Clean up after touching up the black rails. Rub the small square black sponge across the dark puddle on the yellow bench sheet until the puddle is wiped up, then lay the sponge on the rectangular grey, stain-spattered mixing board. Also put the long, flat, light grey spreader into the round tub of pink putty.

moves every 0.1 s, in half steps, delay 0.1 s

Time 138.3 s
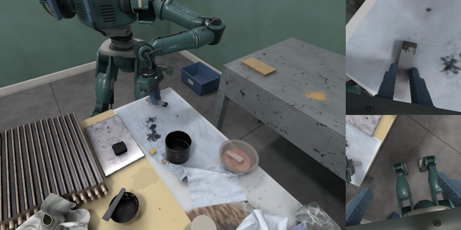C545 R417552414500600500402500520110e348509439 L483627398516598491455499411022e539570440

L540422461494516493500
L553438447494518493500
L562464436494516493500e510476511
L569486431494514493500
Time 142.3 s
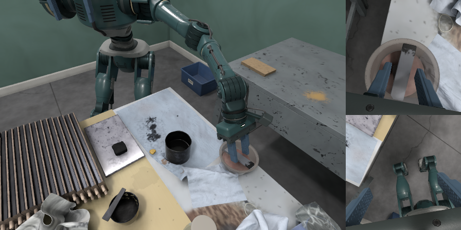C545 R417552414500600500402500520110e348510439 L551624328524590464417500444040e523569421

L489432519
L482428529500500500520
L476430537
L473436540500500500517
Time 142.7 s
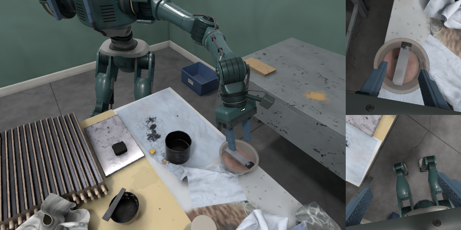C545 R417552414500600500402500520110e348510439 L549612331524590464417500444053e530565427

L474446537
L480456530
L490476517
hold
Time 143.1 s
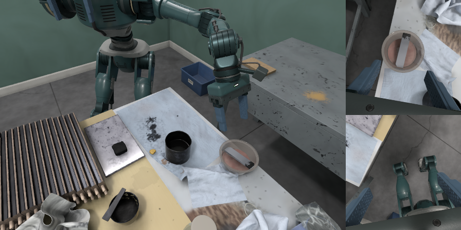C545 R417552414500600500402500520110e348510439 L543597340525590463417500444075e536561434

L500500500
hold
hold
hold
